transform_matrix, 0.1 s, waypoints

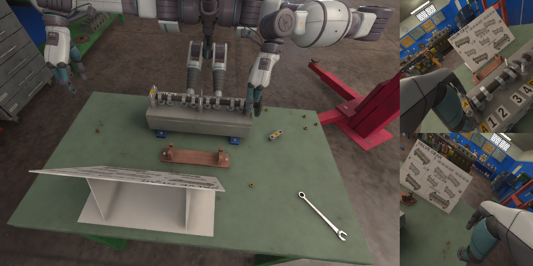R 666 -415 220, 0 0 -100, 100 0 0, 33, tips 21 21 153, 22 95 154, 9 54 92. L 616 192 162, 0 0 -100, -99 17 0, 42, tips 21 -15 153, 21 -99 155, 9 -55 80. Base. Camera 1171 38 651, -61 -3 -79, -9 100 3
right matrix: 0.003 1.000 -0.005 0.666 1.000 -0.003 0.002 -0.415 0.002 -0.005 -1.000 0.220; gripper: 0.033; thumb: 0.021 0.021 0.153; index: 0.022 0.095 0.154; middle: 0.009 0.054 0.092
left matrix: -0.168 -0.986 -0.003 0.616 -0.986 0.168 0.002 0.192 -0.002 0.003 -1.000 0.162; gripper: 0.042; thumb: 0.021 -0.015 0.153; index: 0.021 -0.099 0.155; middle: 0.009 -0.055 0.080
base: 0.000 0.000 0.000

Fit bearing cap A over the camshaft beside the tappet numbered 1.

right matrix: 0.003 1.000 -0.011 0.666 1.000 -0.003 0.007 -0.415 0.007 -0.011 -1.000 0.221; gripper: 0.032; middle: 0.009 0.054 0.091
left matrix: -0.158 -0.987 0.007 0.616 -0.987 0.158 0.001 0.192 -0.002 -0.006 -1.000 0.162; thumb: 0.021 -0.014 0.153; index: 0.021 -0.100 0.155; middle: 0.009 -0.055 0.079
